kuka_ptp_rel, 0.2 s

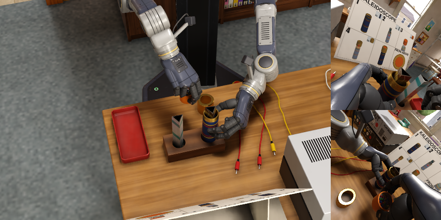R joints 6 17 -18 96 19 -77 -21, 498 -75 141, 0 0 -100, 81 59 0, 34, tips 15 21 124, 24 70 125, 7 69 125, -10 42 56, -22 42 51. L joints -14 15 9 62 77 -33 -12, 580 -13 97, 17 -91 -37, -98 -18 0, 36, tips 15 -21 124, 25 -70 125, 6 -72 125, -10 -43 56, -22 -42 51. Torso joints 648. Base. Camera 1470 -126 1311, -62 -1 -79, 4 100 -4

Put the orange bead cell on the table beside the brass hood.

R: PTP_REL {A1 2.04, A2 -6.41, A3 0.72, A4 -1.00, A5 0.17, A6 5.91, A7 -5.25}
R: GRIP(18.7)
L: PTP_REL {A1 0.00, A2 0.03, A3 0.00, A4 -0.05, A5 0.01, A6 0.00, A7 -0.02}
L: GRIP(20.6)
